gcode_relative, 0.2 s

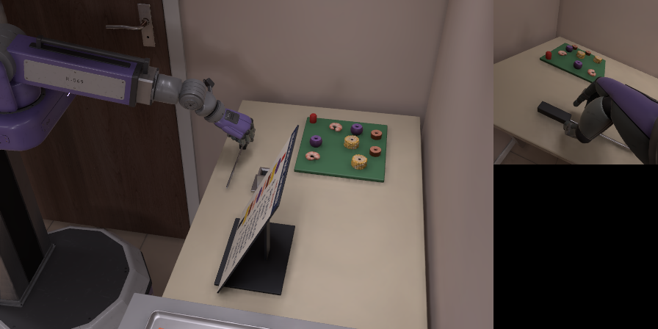R 652 124 46, 3 34 -94, 100 -8 0, 17, tips 15 22 122, 15 73 123, 6 36 87, -9 32 78, -18 32 70. Base. Camera 891 -1211 1030, -13 77 -63, 99 15 -3

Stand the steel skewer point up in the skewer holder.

G91 G1 X-0.8 Y6.9 Z-14.3 A0.0 B0.0 C0.0 S15.9
M100 (thumb) -0.1 2.4 0.4
